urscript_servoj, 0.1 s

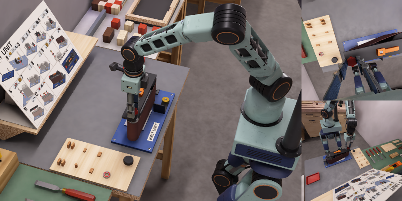R joints -49 32 -45 108 29 51 168, 479 107 164, 0 0 -100, 4 -100 0, 35. Torso joints 405. Base. Camera 96 1234 1400, 19 -68 -71, -95 -30 3
servoj([-0.8563, 0.5640, -0.7900, 1.8901, 0.5038, 0.8954, 2.9243])
rq_move(191)
set_torso([0.405])
set_base([0.000, 0.000, 0.0000])

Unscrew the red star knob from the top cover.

servoj([-0.8369, 0.5534, -0.7631, 1.8907, 0.4832, 0.8883, 2.8316])
rq_move(215)
